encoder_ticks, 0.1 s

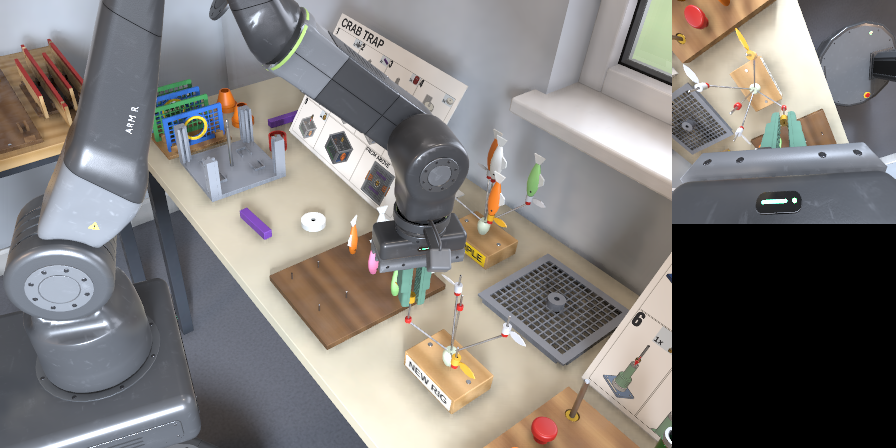R joints 7 33 98 0 49 93, 480 -115 938, 0 0 -100, -99 16 0, 10. Torso joints 468. Base. Camera 168 -626 1548, 28 72 -64, 93 -36 1
2124,2421,3168,2049,2600,3101,10,468,0,0,2048

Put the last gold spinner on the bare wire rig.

2124,2425,3168,2049,2597,3101,8,468,0,0,2048
